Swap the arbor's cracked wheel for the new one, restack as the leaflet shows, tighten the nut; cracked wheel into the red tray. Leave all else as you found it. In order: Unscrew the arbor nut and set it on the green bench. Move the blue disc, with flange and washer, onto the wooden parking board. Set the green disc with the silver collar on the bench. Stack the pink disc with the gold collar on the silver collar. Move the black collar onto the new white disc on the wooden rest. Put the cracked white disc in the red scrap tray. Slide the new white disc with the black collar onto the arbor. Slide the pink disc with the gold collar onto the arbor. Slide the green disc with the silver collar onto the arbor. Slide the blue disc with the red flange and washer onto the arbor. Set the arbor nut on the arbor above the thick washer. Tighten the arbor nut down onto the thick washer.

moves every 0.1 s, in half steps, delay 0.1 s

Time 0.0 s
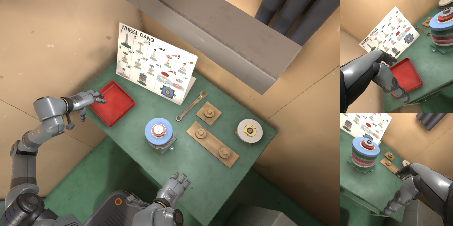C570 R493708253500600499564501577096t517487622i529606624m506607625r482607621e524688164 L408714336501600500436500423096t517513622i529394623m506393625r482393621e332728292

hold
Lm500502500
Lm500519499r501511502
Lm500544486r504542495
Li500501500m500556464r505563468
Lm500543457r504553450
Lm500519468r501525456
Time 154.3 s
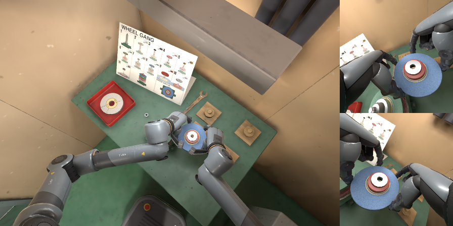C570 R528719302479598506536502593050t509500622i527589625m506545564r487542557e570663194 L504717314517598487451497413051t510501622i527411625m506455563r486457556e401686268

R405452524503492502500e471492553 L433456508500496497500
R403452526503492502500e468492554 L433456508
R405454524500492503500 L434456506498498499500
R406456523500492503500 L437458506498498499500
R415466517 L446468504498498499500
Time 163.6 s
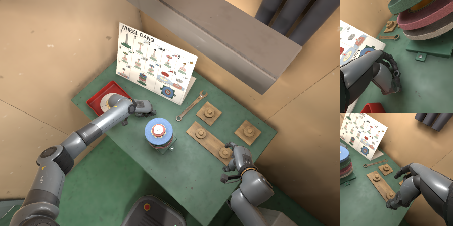C570 R550710281477597505528502596048t517502624i527590625m506544575r487540567e582647170 L460766347499600500404499473007t518471608i525438609m506456575r487460567e397678275

Lt500499499i500503498m500500499r500500499
Lt501495498i500507497m500500497r500500497
Lt501492497i499508496
L500494500m500500497r500500497
L500490500t501491497i499509496m500500497r500500497
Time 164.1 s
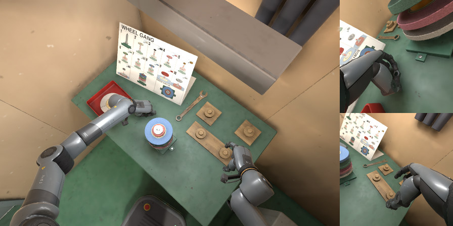C570 R550710281477597505528502596048t517502624i527590625m506544575r487540567e582647170 L460766347499600500404499473006t517471607i525440608m506456573r487460565e397678275

L500492500m500500497r500500497
Lm500500497r500500497
L500498500t501493497i499508496m500500497r500500497
Lt501494498i499507497m500500497
L500494500t501495498i499506497m500500497r500499497
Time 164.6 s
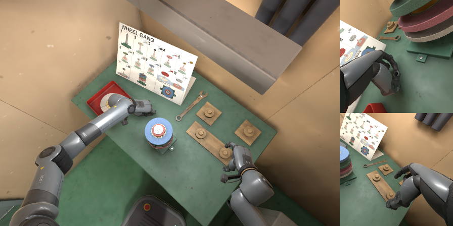C570 R550710281477597505528502596048t517502624i527590625m506544575r487540567e582647170 L460765347499600500404499473005t517470607i525440609m506456568r487460560e396678275

L501472498t501496499i499505497m500500497
L500444497t501497499e462476503
L502418494500494500500i500504498m500499498r500499499
L504406488500488500500t501497499m500499500r500499500
L509400482500482500500
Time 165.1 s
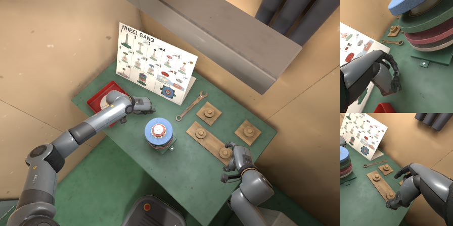C570 R550710281477597505528502596048t517502624i527590625m506544575r487540567e582647170 L461754346499600500404499471006t517470607i525440609m506456564r487459557e389673275

L513404474498476499500m500500502r500500501
L518416468498470499500t501498499i500503498r500500501
L521426463500462500500
L527434453500452500500r500500501
L532436444500442500500t501497499i500504498
